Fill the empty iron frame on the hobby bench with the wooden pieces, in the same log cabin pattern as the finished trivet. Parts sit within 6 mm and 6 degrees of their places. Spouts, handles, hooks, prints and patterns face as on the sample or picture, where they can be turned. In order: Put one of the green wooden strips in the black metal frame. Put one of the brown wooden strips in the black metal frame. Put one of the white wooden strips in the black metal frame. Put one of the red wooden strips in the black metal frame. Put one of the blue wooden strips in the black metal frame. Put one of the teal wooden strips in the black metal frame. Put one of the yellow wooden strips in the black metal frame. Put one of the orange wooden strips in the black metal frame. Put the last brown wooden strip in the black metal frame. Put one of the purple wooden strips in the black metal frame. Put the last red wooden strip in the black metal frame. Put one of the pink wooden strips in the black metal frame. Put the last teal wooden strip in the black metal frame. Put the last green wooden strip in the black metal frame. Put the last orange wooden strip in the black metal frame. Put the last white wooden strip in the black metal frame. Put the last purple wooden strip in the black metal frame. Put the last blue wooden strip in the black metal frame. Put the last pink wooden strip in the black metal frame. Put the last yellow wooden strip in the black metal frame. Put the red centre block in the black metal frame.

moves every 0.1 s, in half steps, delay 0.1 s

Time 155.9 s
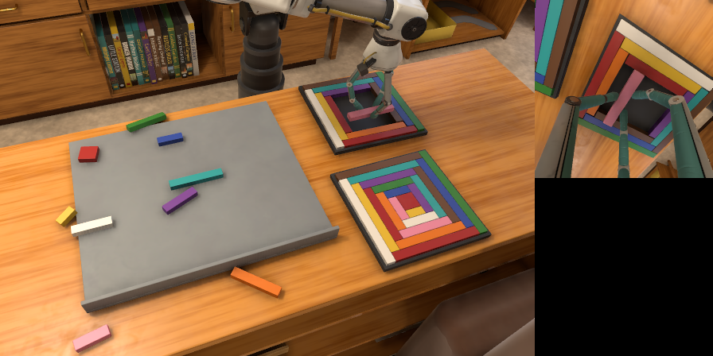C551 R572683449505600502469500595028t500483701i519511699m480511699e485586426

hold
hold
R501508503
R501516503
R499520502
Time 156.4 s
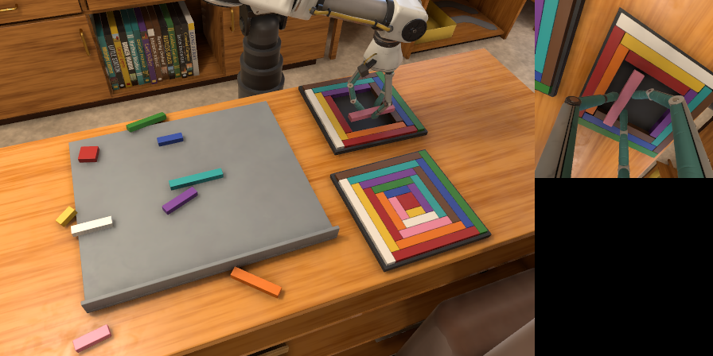C551 R572685449506600502469500595028t500483701i519511699m480511699e485587426

R499516502
R496510500
R493504501
R497504501497500505500
R503506503495500511500
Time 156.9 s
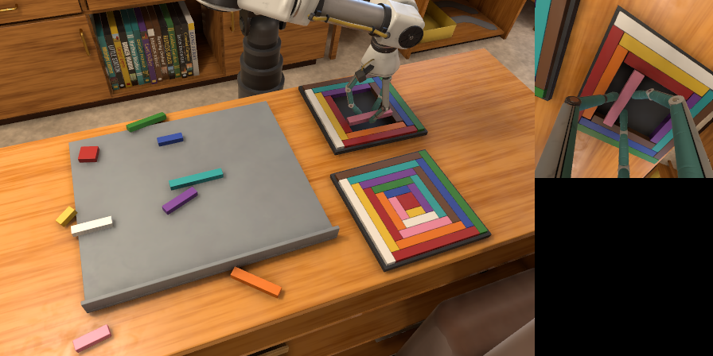C551 R571687449505600502469500595028t500483701i519511699m480511699e485588426

R507514503494500513500
R507518503
R505514504
hold
hold
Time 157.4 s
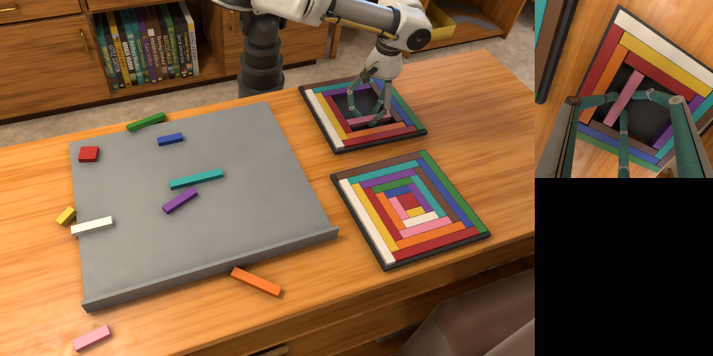C551 R571690449500600499469501595028t500483701i519511699m480511699e490589427

R501500503
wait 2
Rt500503499i500500501m501500500
Rt500500501i500500501m500500501
Rt500499500i501500500m499500500
Rt500499500i502500499m498500500
Rt500498499m497501499
Rt500497500i503501500m497501500
Rt500497500
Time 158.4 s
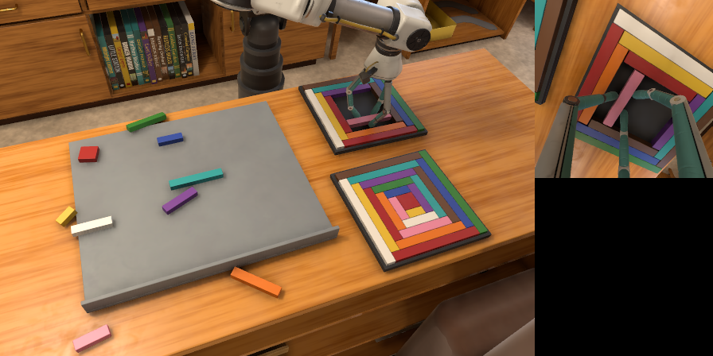C551 R571690449500600499469501595035t500480701i522513699m477513699e490589427

Ri501500500
R501498503496500498500i499499500m501499500
R500496504486500496500i497498500m503498500
R498494508477500492500m504498500
R498490514467500489500t500497499m502499500
R498490514462500487500t500498499
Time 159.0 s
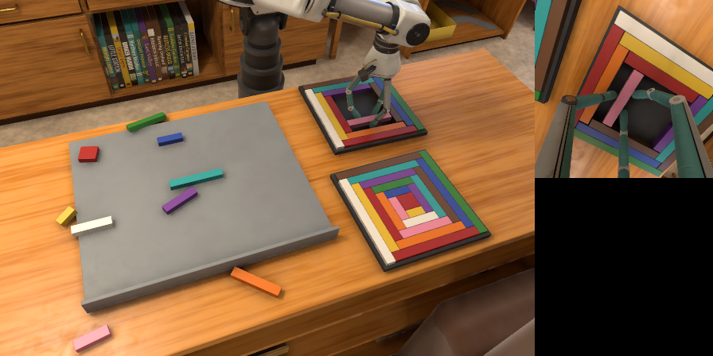C551 R571689449504599489470512595033t500477700i520511699m480511699e491584429

R499494513459502488500
R501496503466502489500t500501500
R504498491
R507498479490500498500e506488507
R507498475e496500498
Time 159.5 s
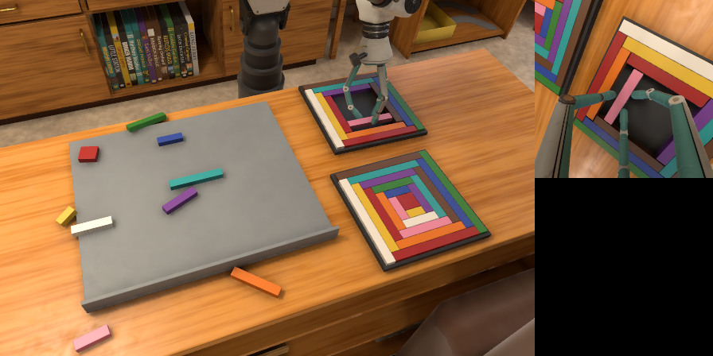C551 R572688448510594469472533590033t500477700i520511699m480511699e496576434

R508498477e496500498
R508498484e495506496
hold
hold
hold
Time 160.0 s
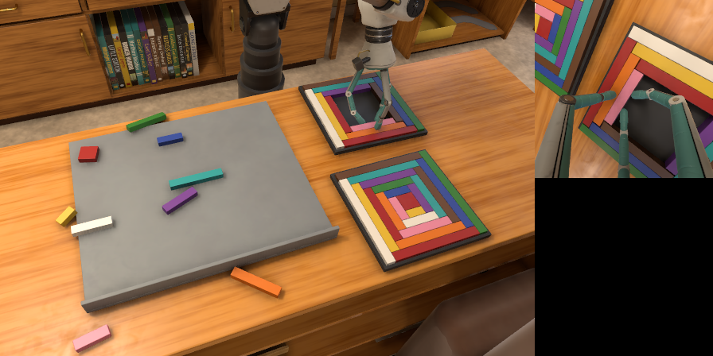C551 R573688444510594468472533590033t500477700i519512699m480512699e496576434

hold
R500498504t500498499i503501500m497500500
R499494506t500497500i504501500m496501500
R495474506t500497500i504501500m496501500
R487452500502500501500i501500500m499501500
R455444483504500502500
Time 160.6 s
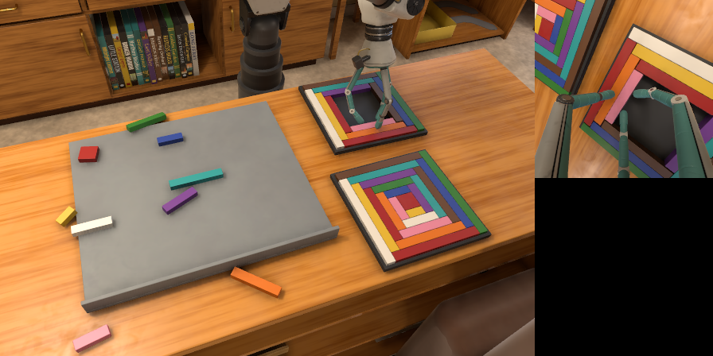C551 R572685444510594468472533590041t500474700i523513700m476513699e494574434

R420452468505500503500
R394466453507498503500
R382478450510498502500e361496476
R380488449511498505500e355502479
R379492446511500505500e356512487
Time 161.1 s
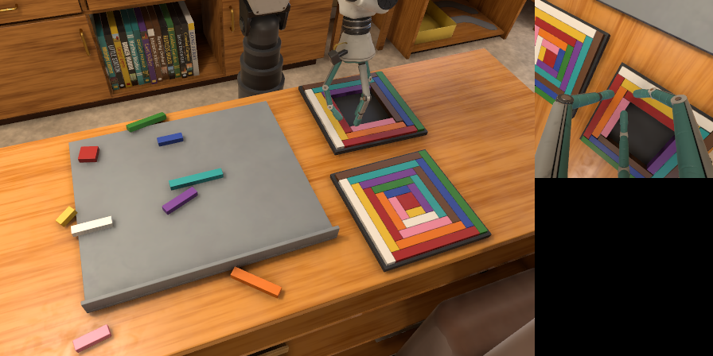C551 R552678435509596474470528591040t500474700i523513700m477514699e469571429

R379494446511500505500e355516495
R379496446511500505500e358522503
R379498446511498505500e361526511
R380500449511498505500e362530518
R381498447511498505500e369530525
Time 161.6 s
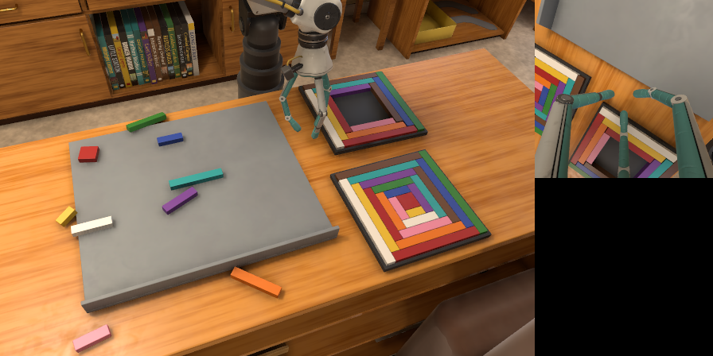C551 R524678423506598482469519593040t500474700i523513700m477514699e439575430

R379498446511498505500
R379496446511500505500
R379498446513500506500
R379498446511500505500
R379498446511498505500e408534546
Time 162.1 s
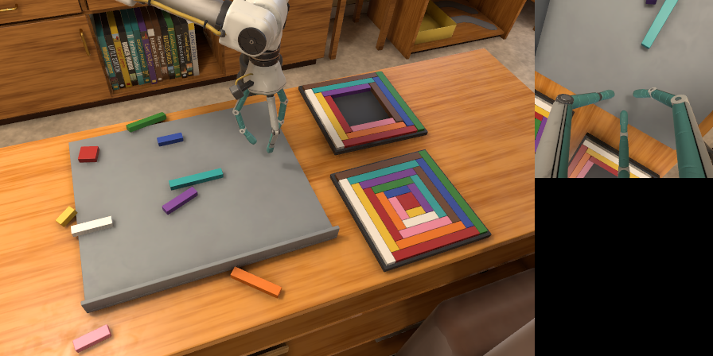C551 R500678413504599490468510594040t500473700i523513700m477514699e414583437

R379500446511498505500e415534546
R381502447509498504500e424540544
R381506447509500504500e431552541
R387514450509500504500
R410526461
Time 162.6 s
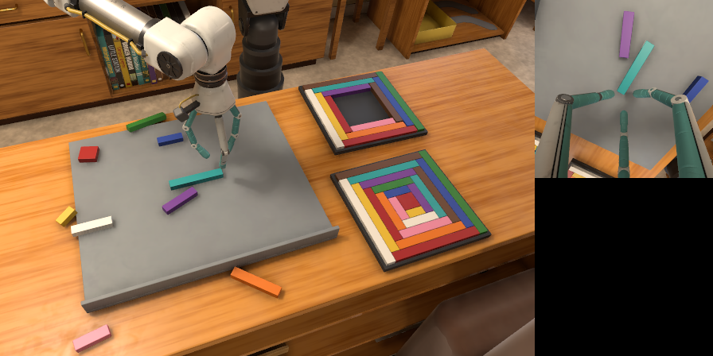C551 R475679401502600498467503594040t500473700i523513700m477514699e398591446

R438534476505500504500
R467528489
hold
hold
hold
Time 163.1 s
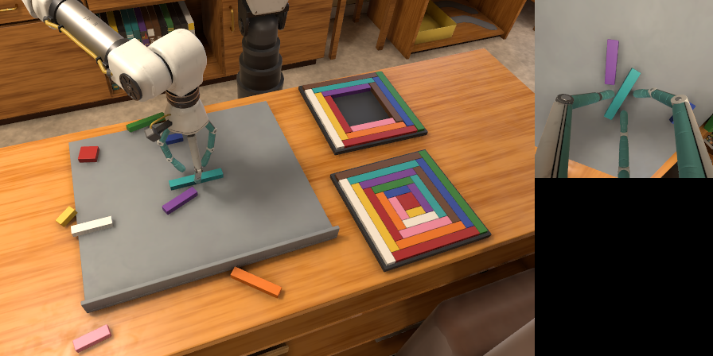C551 R467684398500600500467500594040t500473700i523513700m477513699e395595448

hold
hold
hold
R504496502
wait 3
R503510503
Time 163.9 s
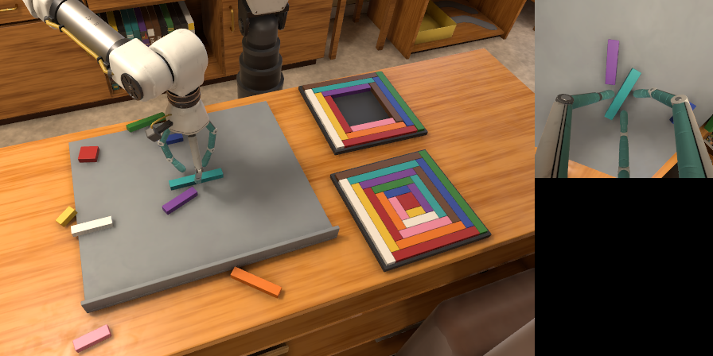C551 R467684398500600500467500594040t500473700i523513700m477513699e395594448

R503524503
R503528503
R501522503
hold
R501504503
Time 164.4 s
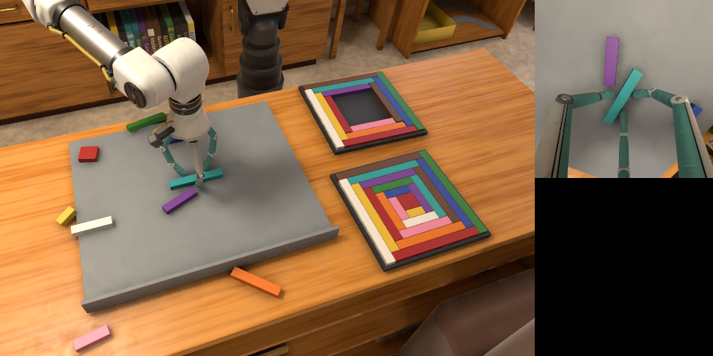C551 R467689398500600500467500594040t500473700i523513700m477513699e396596447

hold
hold
hold
Rt500504501i496498500m504498500
Rt500503501
Rt500504501m503498500
